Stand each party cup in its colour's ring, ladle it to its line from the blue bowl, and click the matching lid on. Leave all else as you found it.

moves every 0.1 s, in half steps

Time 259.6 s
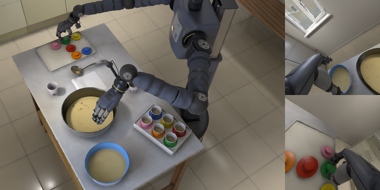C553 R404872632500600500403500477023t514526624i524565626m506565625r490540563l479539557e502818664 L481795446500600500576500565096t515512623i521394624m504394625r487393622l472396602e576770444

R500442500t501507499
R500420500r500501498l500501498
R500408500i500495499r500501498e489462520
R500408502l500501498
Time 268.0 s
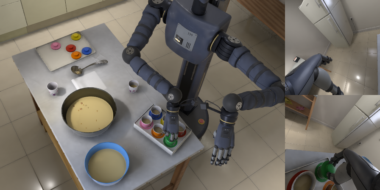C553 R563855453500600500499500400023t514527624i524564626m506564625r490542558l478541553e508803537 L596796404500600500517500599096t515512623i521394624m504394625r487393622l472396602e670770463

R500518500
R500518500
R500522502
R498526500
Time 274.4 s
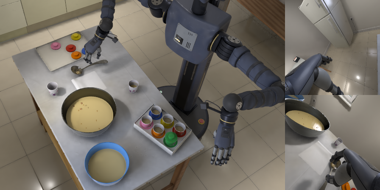C553 R454851572500600499425500434042t515518625i524575625m506575625r490541566l478540559e482776664 L596796404500600500517500599096t515512623i521394624m504394625r487393622l472396602e670770463

R434520576502512500500e533484535
R432524574502512500500
R431524571500512500500
R430526573500512500500
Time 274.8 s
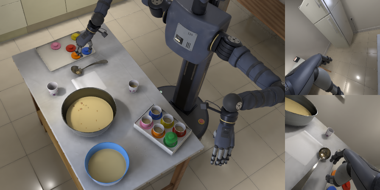C553 R441855587500600500420500440042t515518625i524575625m506575625r490541566l478540559e488773670 L596795404500600500517500599096t515512623i521394624m504394625r487393622l472396602e670770463

R430524573500512500500
R433524572500512500500
R433524570500512500500
R435522568500512500500
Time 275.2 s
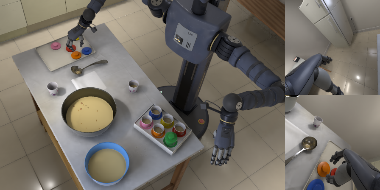C553 R424861605501600500414500448042t515518625i524575625m506575625r490541566l478540559e489771670 L596796404500600500517500599096t515512623i521394624m504394625r487393622l472396602e670770463

R445518556500510502500
R458514543500506502500
R474510529502504500500
R486504513
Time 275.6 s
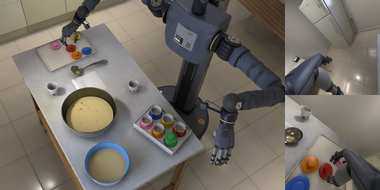C553 R415865615500600499412500453042t515518625i524575625m506575625r490541566l478540559e487772669 L596796404500600500517500599096t515512623i521394624m504394625r487393622l472396602e670770463

R495500505
hold
hold
hold
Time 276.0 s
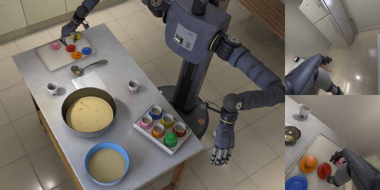C553 R414865616500600500412500453042t515518625i524575625m506575625r490541566l478540559e487772669 L596796404500600500517500599096t515512623i521394624m504394625r487393622l472396602e670770463

R500508500
R500518500
R500528500
R500534500t500505500i500496500m500496500
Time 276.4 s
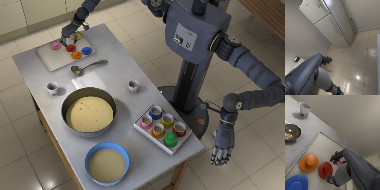C553 R414868616500600500412500453042t515518625i524575625m506575625r490541566l478540559e485773668 L596796404500600500517500599096t515512623i521394624m504394625r487393622l472396602e670770463

R500528500i500495500m500495500
R500520500t500505500i500495500
R500510498t500505500i500495500m500495500
Rt500505500i500495500m500495500
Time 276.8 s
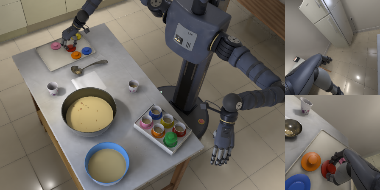C553 R414873616500600500412500453031t515524625i524569625m506570625r490541566l478540559e484775666 L596796404500600500517500599096t515512623i521394624m504394625r487393622l472396602e670770463

Rt500505500i500495500m500495500
R500502502t500505500i500495500m500495500
R500502502t500502500i500499500m500499500
Rt501507498i499498499m500498499r500500499l501500499
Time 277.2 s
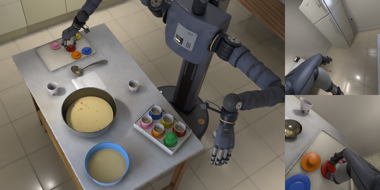C553 R414873616500600500412500453025t515526625i524566626m506566626r490541566l478540559e484775666 L596796404500600500517500599096t515512623i521394624m504394625r487393622l472396602e670770463

R500500500t501509498i499498499r500500497l501500497
R500492500t501510498i499495499m500496499
R500478500m500495499r500500497
R505460497t501508498r500500497l500500498e516492516
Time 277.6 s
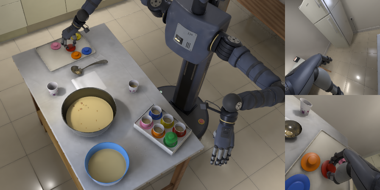C553 R414872616500600500412500453024t515528625i524566626m506566625r490541563l479540556e485774667 L596796404500600500517500599096t515512623i521394624m504394625r487393622l472396602e670770463

R513448489500498500500
R526452478500494500500r500500497l500501498
R542462465500492500500
R556468450498488500500
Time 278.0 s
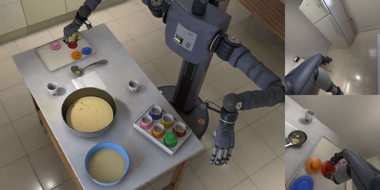C553 R419861611500600500413500450023t515528624i524565626m507565625r490541560l478540554e489771671 L596796404500600500517500599096t515512623i521394624m504394625r487393622l472396602e670770463

R569468439498486500500r500501498l500501498
R574466434500486500500
R574466436500484500500
R574468434500484498500e505508505
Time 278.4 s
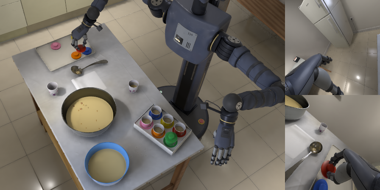C553 R435853597499600500420499441023t515528624i524565626m507565625r490541558l478541552e492769673 L596796404500600500517500599096t515512623i521394624m504394625r487393622l472396602e670770463

R574468434500484498500e498510500
R573468432500484500500e489508493
R569470429500484500500e479512484
R563472423500484498500
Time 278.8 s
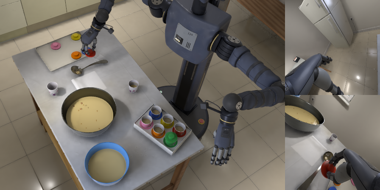C553 R451846581499600500427500431023t515528624i524565626m507565625r490541558l478541552e490772671 L596795405500600500517500599096t515512623i521394624m504394625r487393622l472396602e670770463

R556472417499484498500
R551474412498486500500
R548478409500486500500
R546480408500484500500
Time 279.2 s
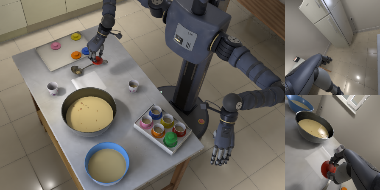C553 R462841562500600500436500423023t515528624i524565626m507565625r490541558l478541552e478778660 L596796404500600500517500599096t515512623i521394624m504394625r487393622l472396602e670770463

R548480409500484500500
R555484413500484500500
R562490419498484500500e459526409
R569494422498484500500e464520406
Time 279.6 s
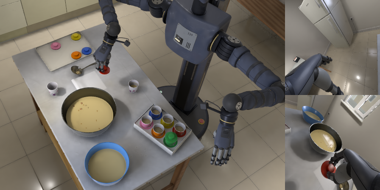C553 R474837542500600500446500416023t515528624i524565626m507565625r490541558l478541552e467785642 L596795404500600500517500599096t515512623i521394624m504394625r487393622l472396602e670770463

R572496425500484500500
R576500428500484500500
R579502433500484500500
R582504436500484500500t499508498r500501499
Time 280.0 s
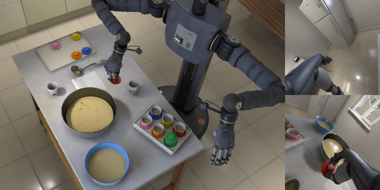C553 R490837526500600500457500410023t515528624i524565626m507565625r490541558l478541552e461791619 L596796404500600500517500599096t515512623i521394624m504394625r487393622l472396602e670770463

R583506438500484500500e500520395
R585508439498484500500e507518397
R585508441498484500500e515518399
R586510443500484500500e523520399
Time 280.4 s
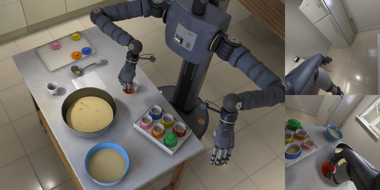C553 R509839511500600500468500405022t514528624i524565626m507565626r490542557l478541552e462796595 L596796404500600500517500599096t515512623i521394624m504394625r487393622l472396602e670770463

R586510443500484500500e531520401
R588512446500484500500e536516406
R587512448500484500500e541514411
R588510446498484500500e546512415
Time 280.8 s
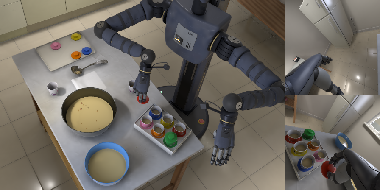C553 R528841499500600500480500402022t514528624i524565626m507565626r490542557l478541552e470799573 L596796404500600500517500599096t515512623i521394624m504394625r487393622l472396602e670770463

R590512446498484500500t501508498e554510417
R589512448500486500500
R589512448500486500500
R587512448498484500500
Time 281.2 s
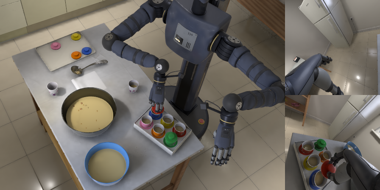C553 R548844486500600501492501400022t514528624i524565626m507565626r490542557l478541552e482802555 L596796404500600500517500599096t515512623i521394624m504394625r487393622l472396602e670770463

R587512448499484498500
R587512448499484498500e567502445
R582512451498486500500e568498449
R570510458500488500500e562500460
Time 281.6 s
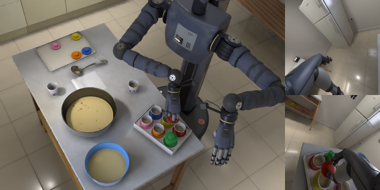C553 R567847474500600500504500400022t514528624i524565626m507565626r490542557l478541552e498802542 L596796404500600500517500599096t515512623i521394624m504394625r487393622l472396602e670770463

R555506468500490500500e548504473
R532504481498494500500e529500484
R515502491
R505500497
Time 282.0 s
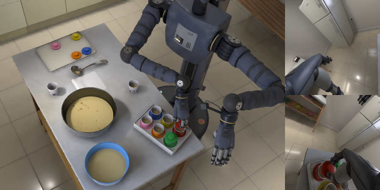C553 R575848469500600500509500400022t514528624i524565626m507565626r490542557l478541552e505802538 L596796404500600500517500599096t515512623i521394624m504394625r487393622l472396602e670770463

Rt502508499m499496498
hold
hold
R498510500
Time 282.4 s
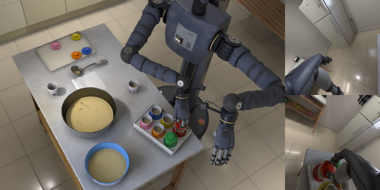C553 R576848469500600500509500400023t515527625i524565626m506565625r490542557l478541552e505803538 L596796404500600500517500599096t515512623i521394624m504394625r487393622l472396602e670770463

R498522500
R500530500
R500534498
R500530500
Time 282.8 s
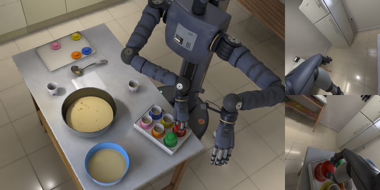C553 R576854469500600500508500400023t516527625i524565626m506565625r490542557l478541552e506806539 L596796404500600500517500599096t515512623i521394624m504394625r487393622l472396602e670770463

R500522500t500508498i500496499
R498516500
R498518501
R498522501
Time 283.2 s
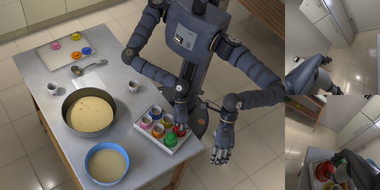C553 R576857468501600499509499400023t515527625i524565625m506565625r490542557l478541552e506808539 L596795405500600500517500599096t515512623i521394624m504394625r487393622l472396602e670770463

R498526501e505520505
R498526501e504522507
R498524500
R498516500
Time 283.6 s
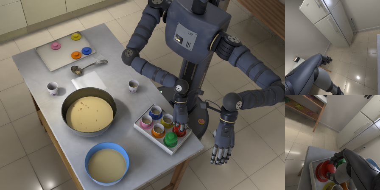C553 R576857469501600499509499400023t515527625i524565625m506565625r490542557l478541552e507809540 L596795405500600500517500599096t515512623i521394624m504394625r487393622l472396602e670770463

R498506501
R496490499
R496478499
R498474500
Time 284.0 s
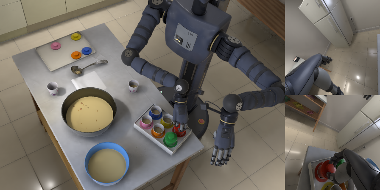C553 R575855468500600500508500400023t515527625i524565626m506565625r490542557l478541552e506808539 L596796404500600500517500599096t515512623i521394624m504394625r487393622l472396602e670770463

R498482500
R500490500
R500496500
hold
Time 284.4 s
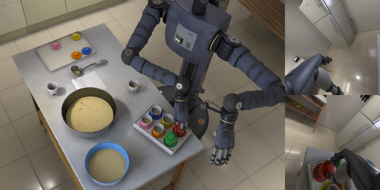C553 R575853468500600500509500400023t515527625i524565626m506565625r490542557l478541552e506807539 L596796404500600500517500599096t515512623i521394624m504394625r487393622l472396602e670770463

hold
hold
R500508500
R501514502
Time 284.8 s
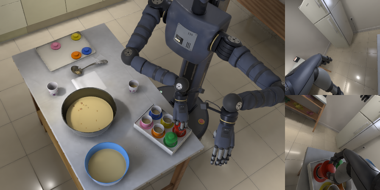C553 R575853468500600500508500400023t515527625i524565626m506565625r490542557l478541552e506808539 L596796404500600500517500599096t515512623i521394624m504394625r487393622l472396602e670770463

R501518502
R501518502t500507498i499497499m500498499
R500512502t500502500i500499500m500499500
R500506500t500499500i500501500m500501500
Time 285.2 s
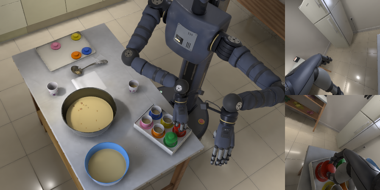C553 R576857469500600500509500400024t515527625i524566626m506565625r490542557l478541552e507809540 L596796404500600500517500599096t515512623i521394624m504394625r487393622l472396602e670770463

Rt500498500i500502500m500502500
R500498500t500497500i500504500m500504500
Rt500496500i500505500m500505500
Rt500493500i500508500m500507500r500499504l500500502
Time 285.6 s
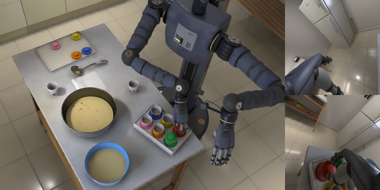C553 R576857468500600500508500400031t515523625i524569626m506569625r490542557l478541552e507809540 L596796404500600500517500599096t515512623i521394624m504394625r487393622l472396602e670770463

Rt500495500l501498505
Rm501504500r500499503l500499504
Rr500498504
Ri499500500l500500502
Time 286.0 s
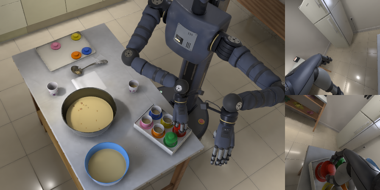C553 R576857468500600500508500400042t515518625i524575626m506574625r490541561l478540556e507809540 L596796404500600500517500599096t515512623i521394624m504394625r487393622l472396602e670770463

Rr500499503
R500494500r500500502
R500484502l500500501
R497474503r500501502l500500501
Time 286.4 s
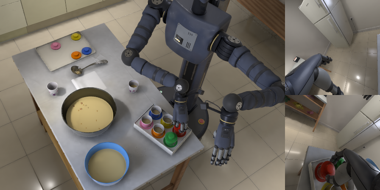C553 R576856468500600500508500400042t515518625i523575626m507575625r490540565l478540558e507809540 L596796404500600500517500599096t515512623i521394624m504394625r487393622l472396602e670770463

R492466506e486478497
R480466516500504500500
R462478528500508500500l501499501
R445492540500510500500
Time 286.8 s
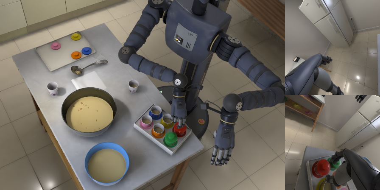C553 R571849472500600500505500400042t515518625i523575626m507575625r490540566l478540559e501806541 L596796404500600500517500599096t515512623i521394624m504394625r487393622l472396602e670771463

R431498553500514500500
R421500561502516500500e434502551
R417500562502516500500e432498559
R415500561500516500500e432500567
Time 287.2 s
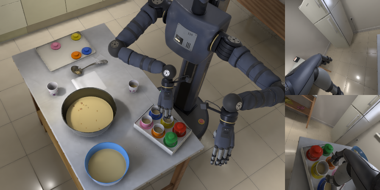C553 R554848485500600500494500400042t515518625i523575626m507575625r490540566l479539559e487807553 L596795404500600500517500599096t515512623i521394624m504394625r487393622l472396602e670770463

R416502564500518500500e437500571
R416502564502518500500
R416500564502516500500
R416500564502516500500
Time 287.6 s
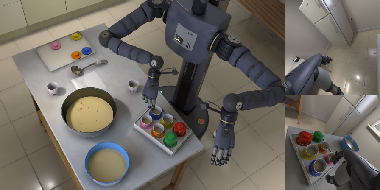C553 R536849499500600500481500402042t515518625i523575626m507575625r490540566l479539559e474807571 L596796404500600500517500599096t515512623i521394624m504394625r487393622l472396602e670770463

R417500562500516500500e452488591
R417500562500516500500e458482595
R416500564502518500500e463478598
R416500564502518500500
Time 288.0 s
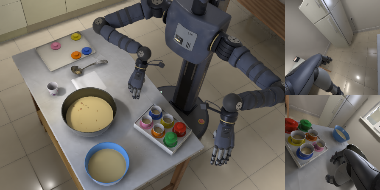C553 R520849512500600499470500405042t515518625i523575626m507575625r490540566l479539559e465803592 L596796404500600500517500599096t515512623i521394624m504394625r487393622l472396602e670770463

R418500564500516500500
R418500564500516500500
R418500566502516500500
R419500566502518500500
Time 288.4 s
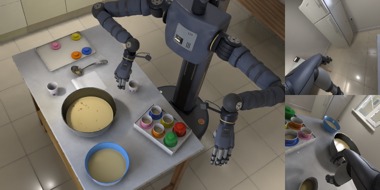C553 R499849529500600500456500410042t515518625i523575626m507575625r490540566l479539559e462798617 L596796404500600500517500599096t515512623i521394624m504394625r487393622l472396602e670770463

R421500567500518500500
R423502569500516500500
R426500574500516500500
R429500577500518500500
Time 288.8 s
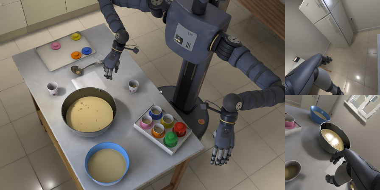C553 R484849542500600500446500416042t515518625i523575626m507575625r490540566l479539559e467790641 L596796404500600500517500599096t515512623i521394624m504394625r487393622l472396602e670770463

R433502578500518500500
R433508578502516500500
R429512577502514500500
R428518575500514500500
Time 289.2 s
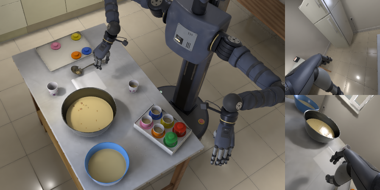C553 R467850562500600500435500424042t515518625i523575626m507575625r490540566l479539559e477780659 L596796404500600500517500599096t515512623i521394624m504394625r487393622l472396602e670770463

R427522570500514500500
R425524568500514500500e531480534
R422526565500514500500
R422526565500512502500
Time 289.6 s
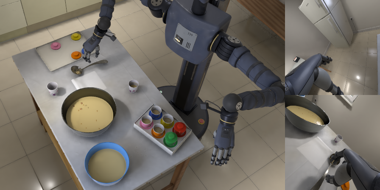C553 R453855576501600500428500431042t515518625i523575626m507575625r490540566l479539559e485774667 L596796404500600500517500599096t515512623i521394624m504394625r487393622l472396602e670771463

R424528565500512500500
R424526565500512500500
R424526564502512500500
R430524557502512500500
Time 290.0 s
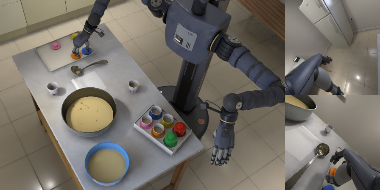C553 R434861593501600500421500438042t515518625i523575626m507575625r490540566l479539559e486772668 L596796404500600500517500599096t515512623i521394624m504394625r487393622l472396602e670771463

R443520548500510502500
R459514533500508502500
R479508519
R490502508
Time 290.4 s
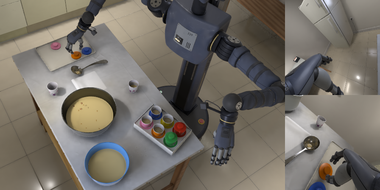C553 R425865601500600500418500443042t515518625i523575626m507575625r490540566l479539559e485772668 L596796404500600500517500599096t515512623i521394624m504394625r487393622l472396602e670771463

hold
hold
hold
hold
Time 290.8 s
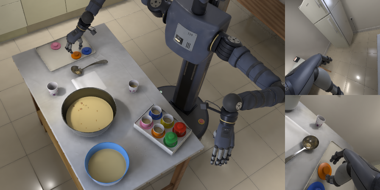C553 R424865601500600500418500443042t515518625i523575626m507575625r490540566l479539559e485772668 L596796404500600500517500599096t515512623i521394624m504394625r487393622l472396602e670771463

hold
hold
R502500500
hold
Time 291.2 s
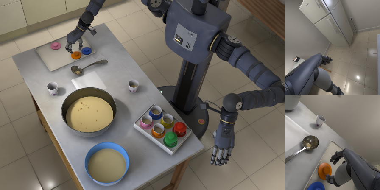C553 R424865601500600500418500443042t515518625i523575626m507575625r490540566l479539559e485772668 L596796404500600500517500599096t515512623i521394624m504394625r487393622l472396602e670771463

hold
hold
R500508498
R500518498
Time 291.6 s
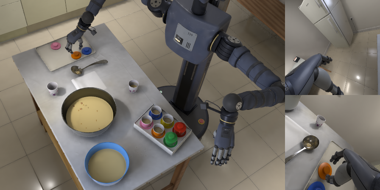C553 R424866601500600500418500443042t515518625i523575626m507575625r490540566l479539559e485772667 L596796404500600500517500599096t515512623i521394624m504394625r487393622l472396602e670771463

R500526500
R500532500t500506500i500495500m500496500
R500530500m500495500
R500522500t500506500i500494500
